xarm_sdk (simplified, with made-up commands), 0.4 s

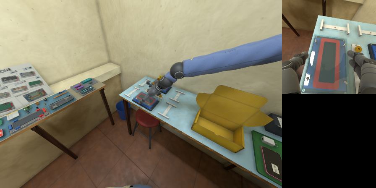R 731 40 56, 32 49 -81, 88 -47 6, 125, tips 0 -76 177, 15 66 179, -15 76 177. Base. Camera 141 6 581, 76 10 -64, 12 -99 0
arm.set_servo_cartesian([730.5, 40.1, 55.8, 175.4, -35.7, 64.7])
arm.set_gripper_position(697)
arm.move_thumb(0.0, -76.2, 176.7)
arm.move_index(15.2, 66.3, 179.1)
arm.move_middle(-15.2, 75.9, 177.3)
base.move(0.0, 0.0, 0.0)

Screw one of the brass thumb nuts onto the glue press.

arm.set_servo_cartesian([731.0, 40.3, 73.7, 175.4, -35.7, 64.7])
arm.set_gripper_position(582)
arm.move_thumb(0.0, -62.9, 176.8)
arm.move_index(15.2, 64.7, 178.3)
arm.move_middle(-15.2, 66.5, 178.0)
